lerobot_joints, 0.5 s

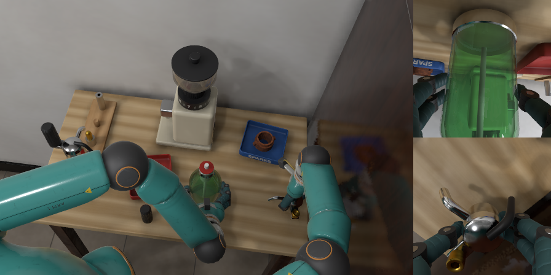R joints 97 45 -102 56 -71 66 -138, 611 -252 65, 1 0 -100, 97 -26 1, 42, tips 0 -30 145, 12 29 147, -12 30 147. L joints 120 -8 -127 78 -105 82 -119, 497 -32 84, 71 47 -53, -56 83 -1, 80, tips 0 48 146, 12 -49 147, -12 -49 146. Torso joints 464. Base. Camera 62 -255 1142, 47 25 -85, 53 -85 4
{"right_j1.pos": 96.6, "right_j2.pos": 45.4, "right_j3.pos": -102.3, "right_j4.pos": 56.2, "right_j5.pos": -70.8, "right_j6.pos": 65.8, "right_j7.pos": -138.1, "right_grip.pos": 33, "right_thumb_x.pos": 0.0, "right_thumb_y.pos": -29.7, "right_thumb_z.pos": 145.1, "right_index_x.pos": 11.5, "right_index_y.pos": 28.7, "right_index_z.pos": 146.6, "right_middle_x.pos": -11.5, "right_middle_y.pos": 30.2, "right_middle_z.pos": 146.7, "left_j1.pos": 120.2, "left_j2.pos": -7.6, "left_j3.pos": -126.7, "left_j4.pos": 78.2, "left_j5.pos": -104.5, "left_j6.pos": 82.1, "left_j7.pos": -118.8, "left_grip.pos": 63, "left_thumb_x.pos": 0.0, "left_thumb_y.pos": 48.1, "left_thumb_z.pos": 145.5, "left_index_x.pos": 11.5, "left_index_y.pos": -49.4, "left_index_z.pos": 146.7, "left_middle_x.pos": -11.5, "left_middle_y.pos": -48.5, "left_middle_z.pos": 146.4, "t1.pos": 463.5, "forward.pos": 0.0, "left.pos": 0.0, "turn_left.pos": 0.0}

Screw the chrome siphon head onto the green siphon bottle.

{"right_j1.pos": 106.6, "right_j2.pos": 47.1, "right_j3.pos": -100.6, "right_j4.pos": 66.6, "right_j5.pos": -70.5, "right_j6.pos": 73.2, "right_j7.pos": -128.1, "right_grip.pos": 22, "right_thumb_x.pos": 0.0, "right_thumb_y.pos": -2.5, "right_thumb_z.pos": 134.9, "right_index_x.pos": 11.5, "right_index_y.pos": 6.7, "right_index_z.pos": 140.5, "right_middle_x.pos": -11.5, "right_middle_y.pos": 7.8, "right_middle_z.pos": 140.5, "left_j1.pos": 120.0, "left_j2.pos": -7.7, "left_j3.pos": -126.9, "left_j4.pos": 77.9, "left_j5.pos": -104.6, "left_j6.pos": 82.0, "left_j7.pos": -118.8, "left_grip.pos": 52, "left_thumb_x.pos": 0.0, "left_thumb_y.pos": 18.8, "left_thumb_z.pos": 140.6, "left_index_x.pos": 11.5, "left_index_y.pos": -26.4, "left_index_z.pos": 144.7, "left_middle_x.pos": -11.5, "left_middle_y.pos": -24.4, "left_middle_z.pos": 143.6, "t1.pos": 463.4, "forward.pos": 0.1, "left.pos": -0.1, "turn_left.pos": 0.0}
